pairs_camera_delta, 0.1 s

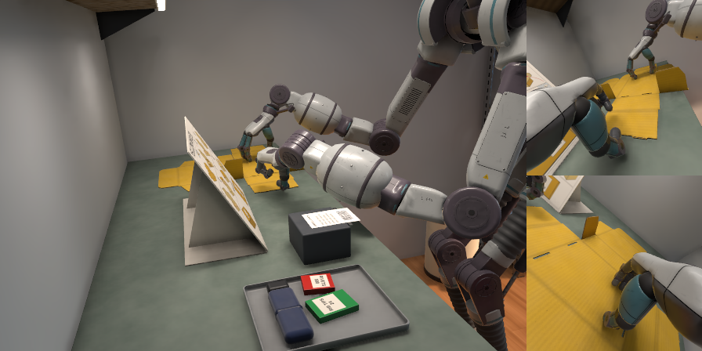R -18 -80 1675, 6 94 33, -91 19 -37, 62, tips 21 16 152, 30 99 155, 6 99 154. L 27 17 1355, -2 71 70, 68 53 -52, 25, tips 24 -26 133, 25 -90 135, 8 -54 93. Base. Camera 489, -8 -94 -32

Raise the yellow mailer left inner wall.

R: position x=+1 y=+11 z=+4 rotation rx=+0.2 ry=+0.1 rz=-0.3 grip=+1 thumb thumb_x=+1 thumb_y=+1 thumb_z=+1 index index_x=+0 index_y=+2 index_z=+0 middle middle_x=+0 middle_y=+0 middle_z=+0 | L: position x=+0 y=+13 z=+4 grip=-1 thumb thumb_x=+0 thumb_y=+0 thumb_z=+0 index index_x=-1 index_y=+0 index_z=+0 middle middle_x=+1 middle_y=+0 middle_z=+0 | base forward=+0 left=+0 turn_left=+0.0
